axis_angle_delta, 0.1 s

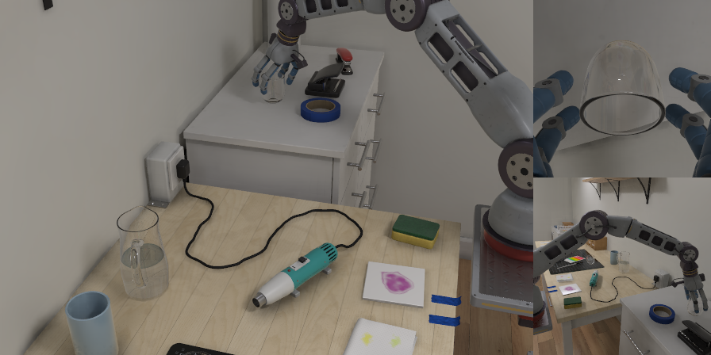R 1002 -408 62, 33 -19 -93, 50 86 0, 82, tips 18 -50 147, 18 49 146, -18 49 146, -18 -49 146. Base. Camera 508 1254 771, 26 -82 -51, -96 -29 -1

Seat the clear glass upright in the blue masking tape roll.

gripper: 7.0; thumb: 0.0 0.7 0.0; index: 0.0 -0.9 0.0; middle: 0.0 -0.9 0.0; ring: 0.0 0.9 0.0
base: 0.0 0.0 0.0
